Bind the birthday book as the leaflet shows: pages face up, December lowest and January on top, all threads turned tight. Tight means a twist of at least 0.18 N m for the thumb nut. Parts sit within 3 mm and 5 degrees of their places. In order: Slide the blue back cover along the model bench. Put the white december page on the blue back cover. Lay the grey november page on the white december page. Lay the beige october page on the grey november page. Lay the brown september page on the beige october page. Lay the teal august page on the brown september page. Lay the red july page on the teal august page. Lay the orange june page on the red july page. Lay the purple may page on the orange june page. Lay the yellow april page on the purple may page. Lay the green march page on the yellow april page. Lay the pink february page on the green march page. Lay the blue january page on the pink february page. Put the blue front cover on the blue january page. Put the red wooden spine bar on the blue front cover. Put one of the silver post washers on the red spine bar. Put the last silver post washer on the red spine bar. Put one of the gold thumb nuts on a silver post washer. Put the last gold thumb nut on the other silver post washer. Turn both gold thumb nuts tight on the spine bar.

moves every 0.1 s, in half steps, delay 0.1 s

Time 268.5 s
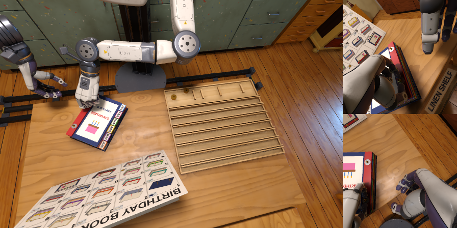C566 R403638333560579510441553439031t515524624i521570625m504570625r487571621l473573609e331598404 L429651328499600500530500595006t518469607i518439608m506455565r490458557l479459552e520605361

R490502497509500485500 Lt500501500i500499500
R486502497512500479500 L500498500t500503500i500497500
R482504496514502475500 L500488500t500505501i500495500
R479504494516502475500 L500476500t500504500i499494500m500500501r500500501l500500501
R479504494518502472500 L500458500m500501505r500501504l500500503
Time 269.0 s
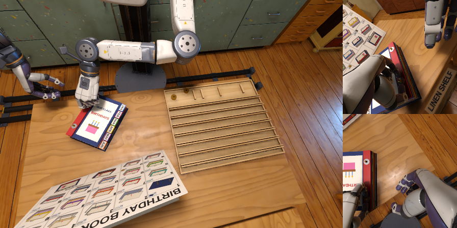C566 R401638333571569516449565444031t515524624i521570625m504570625r487571621l473573609e330598406 L429651328499600500530500595011t517472607i518436608m506455565r490458557l479459552e520604361

R481502494518500472500 L500446500t500500499m500500506l500501503
R484504495516500475500 L500450500i500500499m500500506l500500503
R486504495514500477500 L500464500m500500505r500500502l500500503
R488504499511502483500 L500482500r500500502l500500502
R492502499507500489500 Lr500500502l500500502
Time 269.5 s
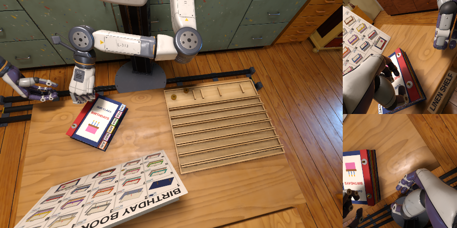C566 R397638332584548524466583455031t515524624i521570625m504570625r487571621l473573609e330601408 L429640328499600500530500595014t518473606i517433608m506456572r490459561l478460556e520600359

Lr500500502
R500500498500500498500 Lr500500502
Lr500500502l501501501
hold
Lr500501501
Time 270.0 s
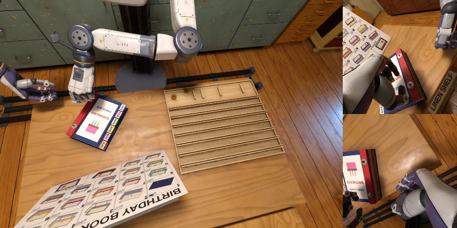C566 R396638332587543525470586458031t515524624i521570625m504570625r487571621l473573609e331601408 L429639328499600500530500595014t518473606i517433607m506456574r490459565l479460559e520600359

Lt500501501i500499502m500500501
Lt500506509i500491511m499500512
Lt500520517i500477517m498491532
Lt499531516i504468514m499462547
Lt498531507i506476506m501441537
Li506489500m502454517
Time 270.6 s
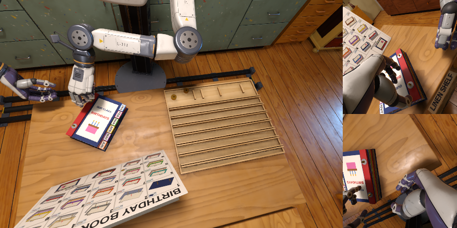C566 R396638332587543525470585458031t515524624i521570625m504570625r487571621l473573609e331601408 L429639328499600500530500595065t517499625i519402626m504435618r490460566l479461559e520600359

Lt499509498i503495499m502472502
Lt499503499m500489499
hold
Ri500501500 Lm500498500
Rt500495501i500507502m500502501r500498500
Rt500484502i501516502m501512502r501486493l501493499
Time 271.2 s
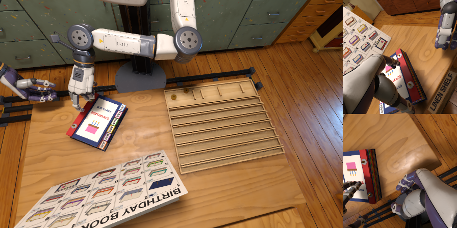C566 R396638332587543525470585458031t515524624i521570625m504570625r487571621l473573609e330601408 L429639328499600500530500595096t515512623i523394624m506394625r490460566l479461559e520600359

Rt500472501i502527501m501525502r502474475l505474487
Rt500470498i502525498m502530499r502473456l507467469
Rt500479497i502518497m502524498r502487458l505477460
Ri501508497r501496472l502492468
Rr500499492l500500482
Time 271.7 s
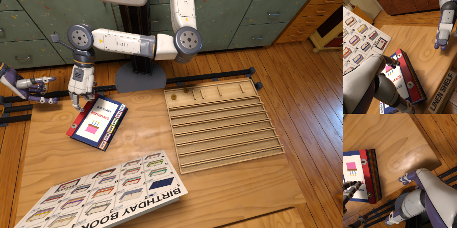C566 R396638332587543525470585458095t515491624i523600626m506602626r490540578l479539579e331601408 L429639328499600500530500595096t515512623i523394624m506393625r490460566l479461559e520600359

Rr500500498
Rr500500498l500501497
Rt500514502i500493500m500490500r500501497l500500498 L500496500t500486501i500512501m500510500
Rt500517502i500491500m500488500 L504486502t500484501i500515501m500512500
Rt500514501m500489500 L516476503500502500500t500486501i500513500m500512500
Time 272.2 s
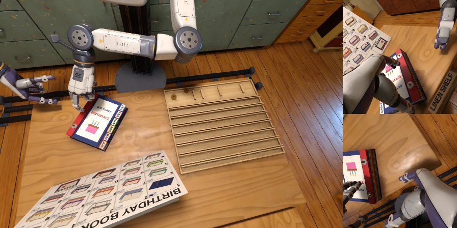C566 R396638332587543525470585458096t515491624i523601626m506604625r490540567l479539560e331601408 L429639328499600500530500595096t515509624i523398625m506396625r490460566l479461559e520599359

Rt500509499i500492499m500488500 L543472508500506500500t500488500i500511500m500512500e546480500
Rt500509500i500490500m500488500 L574474516500512500500t500486500i500512500m500512500
Rt500513500i500489500m500488500 L600480521500520500500t500487500i500512500m500512500
Rt500512500i500489500m500488500 L617486524500526500500t500489500i500512500m500512500
Rt500509500i500489500m500488500 L625494525500528500500t500491500i500510500m500512500
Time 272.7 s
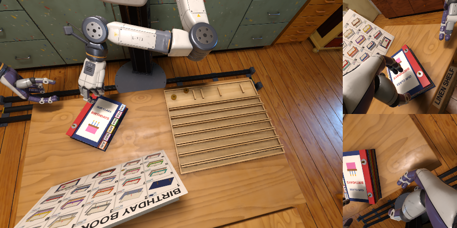C566 R396638332587543525470586458057t515512625i523583626m506584625r490540567l479539560e330601408 L442633331499600500537501593052t515485625i523420625m506417625r490460566l479461559e535596361

Rt500500499i500498500m500498500r500500499 L627498527502530500500t500498500i500505500m500505500e641474574
Rt500499500i500498500m500498500 L625500527502530500500t500498500i500503500m500505500e634462584
Rt500501500i500498500m500498500 L625504527500530500500i500502500m500502500e625456597
Rt500507499i500495499m500494499r500500499l500500499 L623508527500530500500i500501500m500503500
Rt500501500i500499500m500499500r500500501l501500500 L625510527502532500500t500497499i500502499m500502499
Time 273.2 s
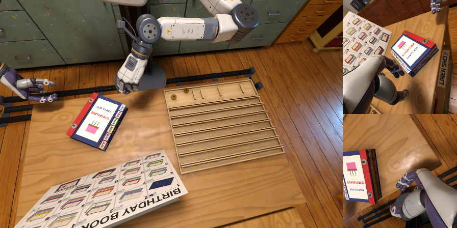C566 R396638332587543525470585458041t515518624i523575626m506575626r490540566l479539560e330601408 L474632338499600499560501580034t515478625i523430625m506428625r490460566l479461559e569589381

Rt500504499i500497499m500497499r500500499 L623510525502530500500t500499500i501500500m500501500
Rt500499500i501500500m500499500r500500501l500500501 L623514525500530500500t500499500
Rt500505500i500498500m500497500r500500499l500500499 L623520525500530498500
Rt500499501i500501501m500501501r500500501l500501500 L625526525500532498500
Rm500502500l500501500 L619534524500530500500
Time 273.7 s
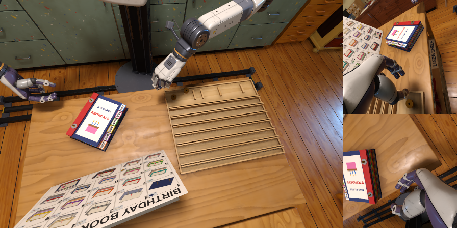C566 R396638332587543525470585458033t515523624i524572625m506570625r490540566l479539559e330601408 L506635346500600500579500561031t515476624i524430625m506430625r490460566l479461559e590577410

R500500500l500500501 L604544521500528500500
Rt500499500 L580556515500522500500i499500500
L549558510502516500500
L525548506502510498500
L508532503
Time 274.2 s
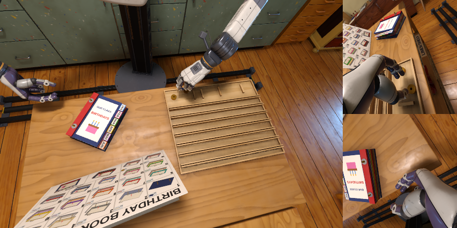C566 R396638332587543525470585458035t515522625i524573626m506572625r490540567l479539560e330601408 L529647351499600500590501543031t515476624i524430625m506430625r490460566l479461559e593571423

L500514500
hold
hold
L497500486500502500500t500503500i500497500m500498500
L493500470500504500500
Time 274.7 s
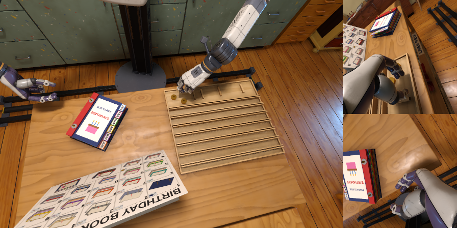C566 R396638332587543525470585458035t515522625i524573626m506572625r490540567l479539560e330601408 L530651351500600500591500541031t515476624i523430625m506430625r490460566l479461559e593572422

L487500449500506500500
L484500437500506500500
L487500443500506500500
L490500459
L496498478
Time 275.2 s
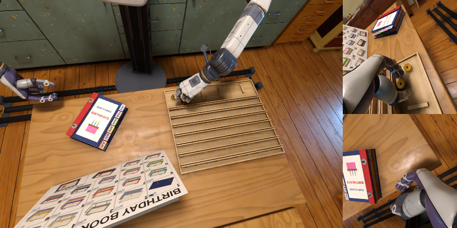C566 R396638332587543525470585458036t515522625i524573626m506572625r490540567l479539560e330601408 L527651339500600500593500537037t515479624i523427625m506428625r490460566l479461559e590578412

hold
hold
hold
L500506500500506500500
L500512498500512500500e495500486
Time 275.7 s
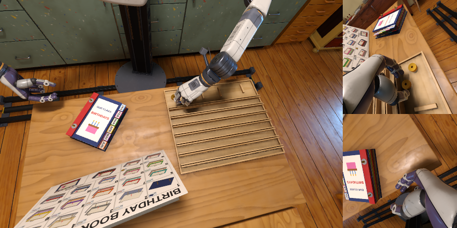C566 R396638332587543525470585458036t515522625i524573626m506572625r490540567l479539560e330601408 L527651336500600500593500536037t515479624i523427625m506428625r490460566l479461559e589580410

L498522496500520500500
L498526496500524500500
L498524498500522500500
L500516498500516500500
L500508498500508500500
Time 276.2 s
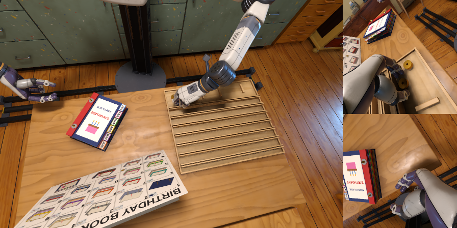C566 R396638332587543525470585458036t515522625i524573626m506572625r490540567l479539560e330601408 L527656336500600500598500520037t515479624i523427625m506428625r490460566l479461559e587582405

L500504500500504500500
L500500500
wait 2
Lt500494500i500505500m500505500
hold
Lt500494500i500505500m500505500
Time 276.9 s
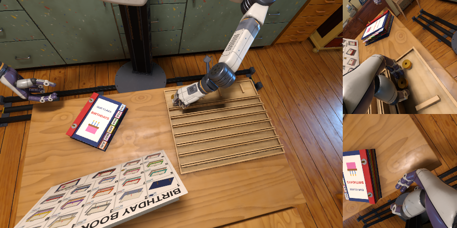C566 R396638332587543525470585458036t515522625i524573626m506572625r490540567l479539560e330601408 L527657336500600500599500517031t515476624i523430625m506430625r490460566l479461559e586583404

Lt500495500i500505500m500505500
Lt500496500i500505500m500505500
Lt500496500i500505500m500505500
Lt500501500i500501500m500505500
Lt500499500i500502500m500501500
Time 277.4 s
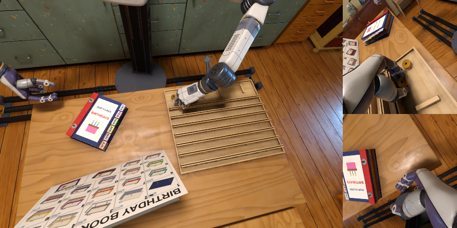C566 R396638332587543525470585458036t515522625i524573626m506572625r490540567l479539560e330601408 L527657336500600500599500517020t515471625i524436626m506437626r490460566l479461559e586583404

Lt500493498i500504499m500502499
Lt501487496i499506498m500504497r500500497l500500497
Lt501488497m500504498
Lt501489497i499506498m500505498r500500497l501500497
Li499507498r500500497l501499498
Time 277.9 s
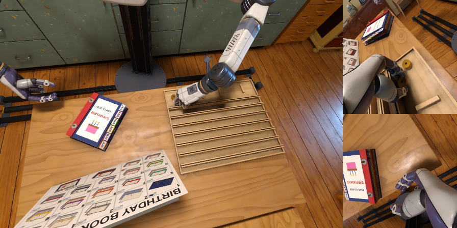C566 R396638332587543525470585458036t515522625i524573626m506572625r490540567l479539560e331601408 L527657336500600500599500517018t515470624i523436625m507438625r490460563l479461557e586583404

Lt502489497l501499498
Lt502488497r500500497l500500498
Lm499505498r500500497l500500498
L500496500l500500498
L500492500m499506498r500499498l500499498
L500482500t501487497i499508498
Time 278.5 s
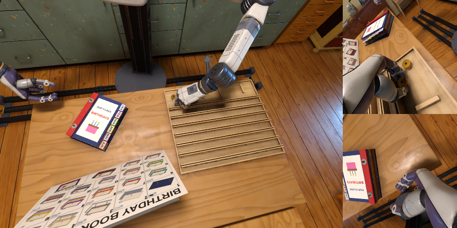C566 R396638332587543525470585458036t515522625i524573626m506572625r490540567l479539560e330601408 L527657336500600500599500517017t515470624i524437625m506438625r491460559l479460553e586583404

L500474500r499499499l500499499
L500468500r499499499l500499499
L500468500t502486496
L496458498500496500500r500499499
L488438497500490500500r500498499
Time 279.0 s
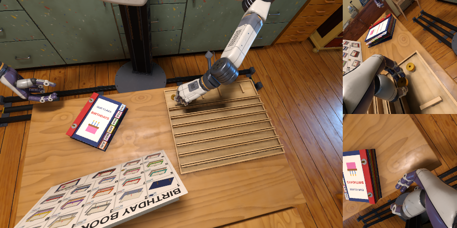C566 R396638332587543525470585458036t515522625i524573626m506572625r490540567l479539560e330601408 L527651336500600500599500517017t515470624i524437626m506439625r490459557l478458551e587581406

L463426489500482500500
L428432478500474500500t502485495i499509497
L397448467500466500500
L382466462500462500500e464508431
L376478461500460502500e455510424
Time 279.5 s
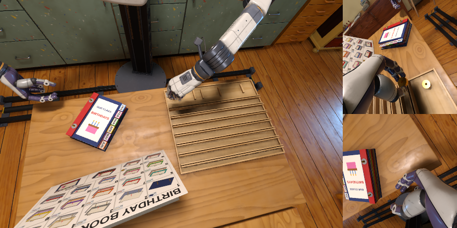C566 R396638332587543525470585457036t515522625i524573626m506572625r490540567l479539560e331601408 L514635331501600500594500534017t515469624i524437626m506439625r490457556l478458551e586579402

L374486461500460502500e444512417
L374492463500460502500
L374496463500460500500
L374498461500458500500
L374500461498458500500
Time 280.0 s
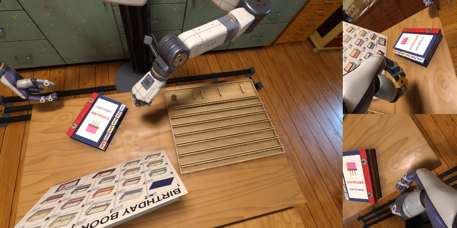C566 R396638332587543525470585458036t515522625i524573626m506572625r490540567l479539560e331601408 L482632321500600500577500564017t515469624i524437626m506439625r490457556l478458551e571583380

L374502461498460500500e387516422
L376504461500460500500e375514429
L376506461500458500500e366510438
L376510463500458500500
L376514463500460498500
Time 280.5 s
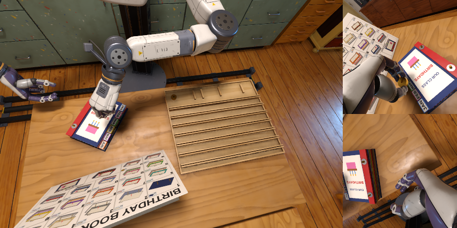C566 R396638332587543525470585458036t515522625i524573626m506572625r490540567l479539560e330601408 L450632311500600500549500587017t515469624i524437626m506439625r490457556l478458551e541587360

L376518463500460498500
L389526466498464500500
L409536472498472500500
L444542483500482500500e418508505
L475538492500490500500e454508504
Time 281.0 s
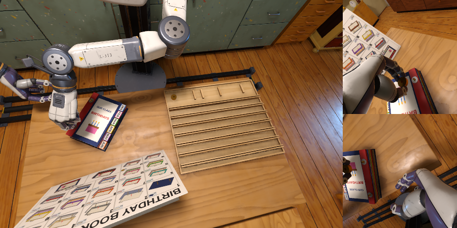C566 R396638332587543525470586458036t515522625i524573626m506572625r490540567l479539560e330601408 L421637302500600500520500598017t515469624i524437626m506439625r490457556l478458551e505590355

L496528496
L502516500500498500500
L502504500
hold
Lt503486496i498510497
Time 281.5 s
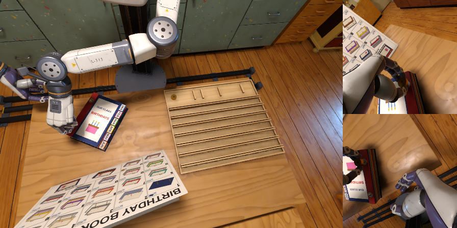C566 R396638332587543525470585458036t515522625i524573626m506572625r490540567l479539560e330601408 L418642300500600500515500599017t515469624i524437626m506439625r490457556l478458551e500591356

hold
L502504502
L504506502
L504508502
L502508502
